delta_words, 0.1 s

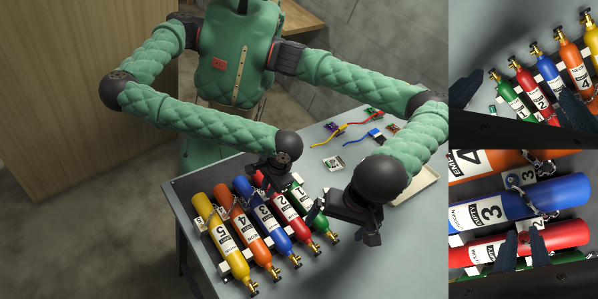R 223 746 487, 0 100 0, -50 0 86, 18. L 335 609 305, 0 100 0, -96 0 26, 110. Camera 832, 9 76 65, 99 -12 0

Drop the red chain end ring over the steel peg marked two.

R left 1 down 2 close 18 L right 0 tipaway 0
